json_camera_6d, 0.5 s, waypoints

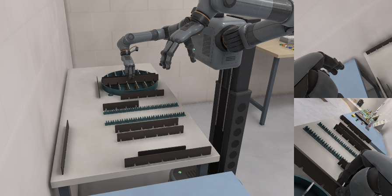R -102 -141 1644, 2 92 39, 29 37 -88, 0, tips 17 39 123, 24 55 124, 6 53 124, -13 42 57. L 109 -127 878, 0 90 43, 91 -18 37, 96, tips 17 13 122, 29 -106 123, 6 -107 125, -18 -107 121. Base. Camera 725, 0 -90 -44
{"right": {"position": [-0.102, -0.141, 1.644], "rotation": [0.956, -0.130, 0.263, 0.293, 0.366, -0.883], "gripper": 0.000, "thumb": [0.017, 0.039, 0.123], "index": [0.024, 0.055, 0.124], "middle": [0.006, 0.053, 0.124], "ring": [-0.013, 0.042, 0.057]}, "left": {"position": [0.109, -0.127, 0.878], "rotation": [-0.410, -0.393, 0.823, 0.912, -0.178, 0.369], "gripper": 0.096, "thumb": [0.017, 0.013, 0.122], "index": [0.029, -0.106, 0.123], "middle": [0.006, -0.107, 0.125], "ring": [-0.018, -0.107, 0.121]}, "base": [0.000, 0.000, 0.000]}

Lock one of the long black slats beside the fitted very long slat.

{"right": {"position": [-0.107, -0.177, 1.741], "rotation": [0.954, -0.135, 0.269, 0.300, 0.367, -0.880], "gripper": 0.000, "thumb": [0.021, 0.064, 0.111], "index": [0.023, 0.042, 0.119], "middle": [0.006, 0.040, 0.117], "ring": [-0.013, 0.041, 0.058]}, "left": {"position": [0.110, -0.126, 0.878], "rotation": [-0.410, -0.393, 0.823, 0.912, -0.178, 0.370], "gripper": 0.096, "thumb": [0.017, 0.013, 0.122], "index": [0.029, -0.106, 0.123], "middle": [0.006, -0.107, 0.125], "ring": [-0.018, -0.107, 0.121]}, "base": [0.000, 0.000, 0.000]}
